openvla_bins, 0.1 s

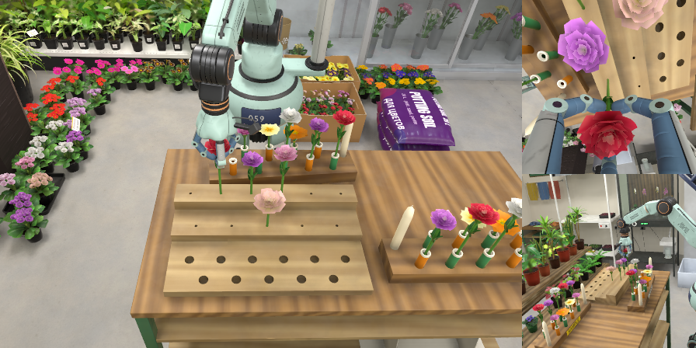R -103 -34 942, -3 73 69, -72 46 -52, 10, tips 0 -13 132, 11 7 132, -11 7 132. Base. Camera 820, 3 -73 -69

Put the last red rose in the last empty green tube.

128 120 121 128 128 128 13 128 128 128 128 128 128 128 128 128 128 128 128
